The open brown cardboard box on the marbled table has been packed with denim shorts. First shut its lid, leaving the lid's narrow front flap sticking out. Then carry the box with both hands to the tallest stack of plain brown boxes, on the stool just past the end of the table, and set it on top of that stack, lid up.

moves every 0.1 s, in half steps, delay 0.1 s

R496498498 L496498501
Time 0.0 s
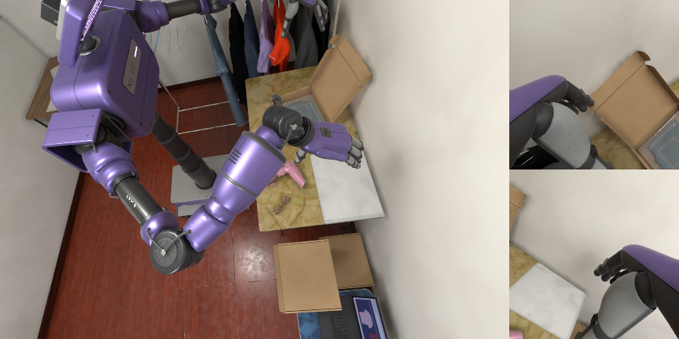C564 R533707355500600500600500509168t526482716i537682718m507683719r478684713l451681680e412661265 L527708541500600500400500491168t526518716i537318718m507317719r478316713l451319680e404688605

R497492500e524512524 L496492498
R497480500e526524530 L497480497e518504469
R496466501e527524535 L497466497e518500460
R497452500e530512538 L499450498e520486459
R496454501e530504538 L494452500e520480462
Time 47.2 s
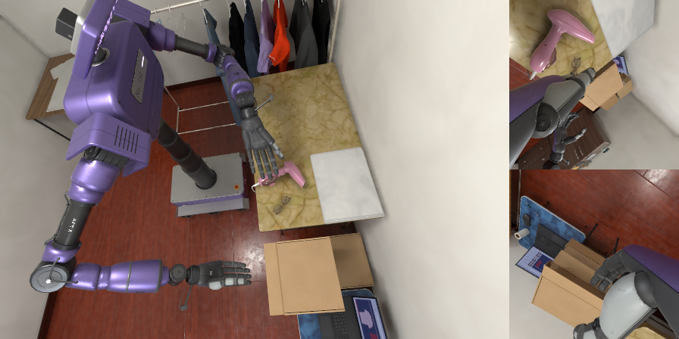C564 R433820241600501499499600500101t526518718i536645719m507645719r478646712l452649691e267708252 L471745374515474405485404524052t597318630i547249670m508231679r469246670l430285649e404745559

hold
R496500498
R495500497
hold
hold
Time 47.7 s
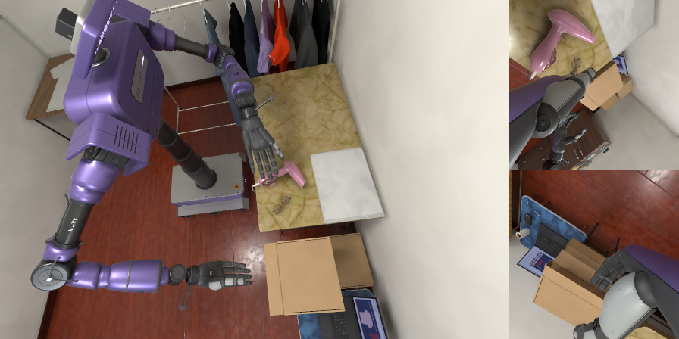C564 R433820241600500499500600500101t526518718i536645719m507645719r478646712l452649691e266709253 L472745374515474405485404524052t597318630i547249670m508231679r469246670l430285649e404745559

hold
hold
hold
hold
hold
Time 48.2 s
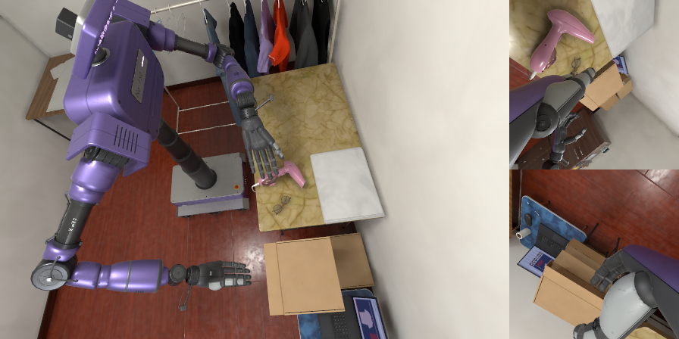C564 R433820241600500499500600500101t526518718i536645719m507645719r478646712l452649691e265709253 L472745374515474405485404524052t597318630i547249670m508231679r469246670l430285649e404745559

hold
hold
hold
hold
hold
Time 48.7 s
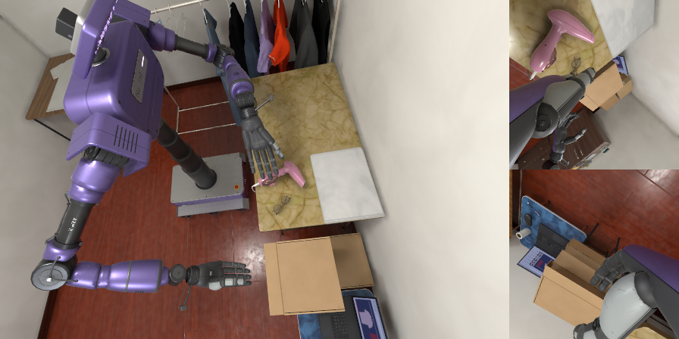C564 R433820241600500499500600500101t526518718i536645719m507645719r478646712l452649691e265709253 L472745374515474405485404524052t597318630i547249670m508231679r469246670l430285649e404745559

done
